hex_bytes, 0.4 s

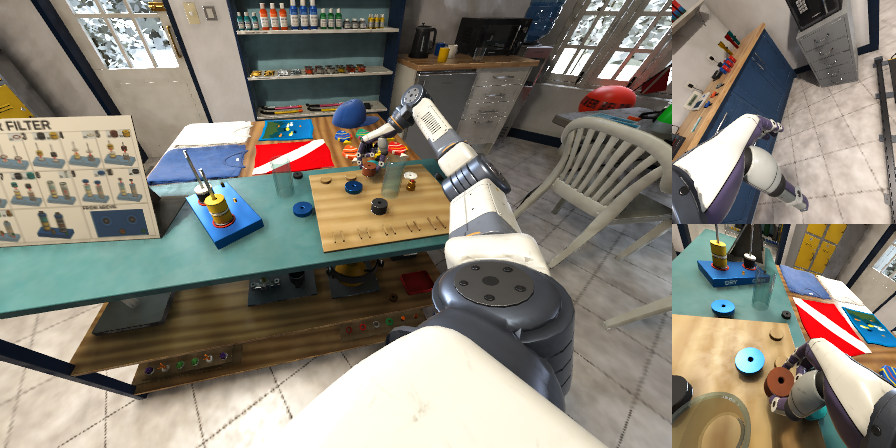R 111 377 666, -9 96 -28, -94 1 33, 25, tips 15 18 124, 15 73 125, 6 43 65, -10 41 58, -21 40 53. L -569 241 -544, 0 100 0, 64 0 77, 96, tips 15 12 123, 21 -106 124, 4 -106 125, -13 -107 122, -28 -104 102. Base. Head -43 44. Camera 446, 0 69 72, 100 0 0

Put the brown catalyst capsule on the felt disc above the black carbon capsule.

AC5B636FB7D27F58A8E5B80080080080080080080080D7F87F480E7F2800800800800800800800800800000800800800800800800800800800800800800800800800800800800800800
